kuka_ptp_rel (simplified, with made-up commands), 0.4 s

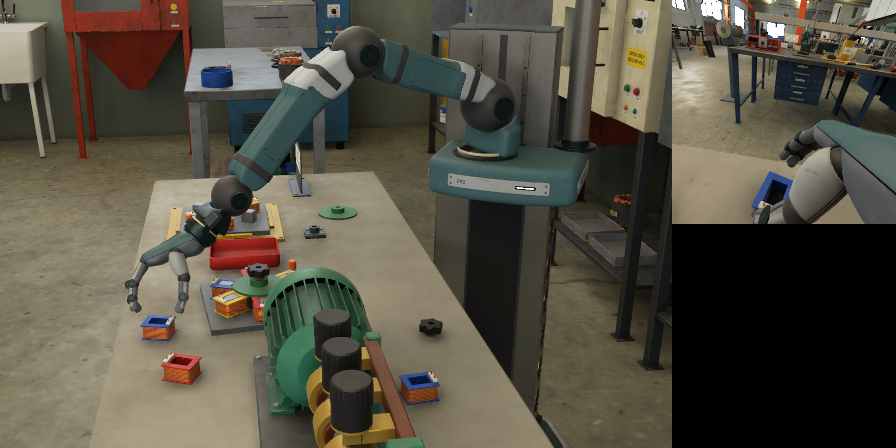R joints 39 61 77 -6 46, 657 -445 59, 51 14 -85, 26 -96 0, 65, tips 15 7 124, 21 87 126, 4 87 125. Torso joints 635. Base. Camera 1774 352 681, -87 -36 -33, -38 93 -1

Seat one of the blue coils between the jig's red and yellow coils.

PTP_REL {A1 -0.03, A2 2.25, A3 -1.18, A4 -1.06, A5 0.01}
GRIP(69.9)
SET_thumb({thumb_x 0.0, thumb_y -1.3, thumb_z 0.0})
SET_index({index_x 0.0, index_y 3.2, index_z 0.0})
SET_middle({middle_x 0.0, middle_y 2.9, middle_z 0.0})
